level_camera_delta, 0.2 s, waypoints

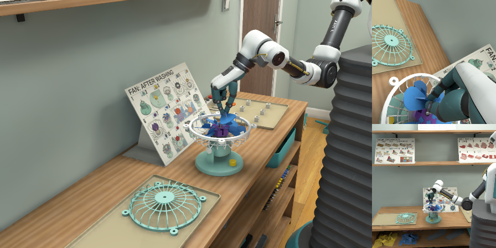R 112 404 1010, 1 100 0, -99 1 -15, 0, tips 15 39 125, 16 53 126, 6 45 65, -10 42 58, -21 41 53. Base. Camera 627, -1 41 91, 100 2 0

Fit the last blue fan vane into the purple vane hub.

R499501497500500500500t502506498i501493497m500500500r500500499l500500500 B500500499
